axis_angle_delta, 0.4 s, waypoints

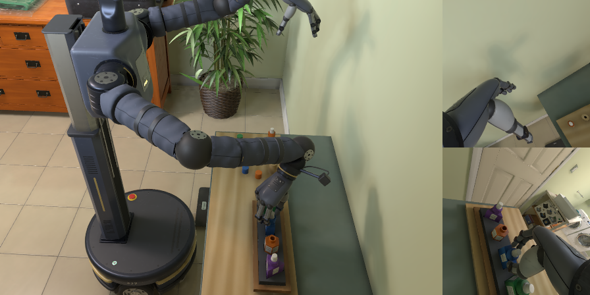R 542 -410 104, 0 0 -100, -74 -67 0, 32, tips 16 23 124, 24 70 125, 6 71 125, -10 41 60, -22 39 55. L 625 76 450, 0 0 -100, -100 0 0, 96, tips 15 12 123, 21 -106 124, 4 -106 125, -13 -107 122, -28 -104 102. Base. Camera 399 -1105 985, -1 75 -66, 100 3 2

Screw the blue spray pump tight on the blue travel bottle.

right position: 0.1 -0.1 0.0; rotation: -0.01 -0.01 1.00 31.9; gripper: 3.3; thumb: -0.1 0.0 0.0; index: 0.0 0.1 0.0; middle: 0.0 0.0 0.0; ring: 0.0 0.0 0.5; little: 0.0 0.0 0.4
left position: 0.0 0.0 0.0
base: 0.0 0.0 0.0
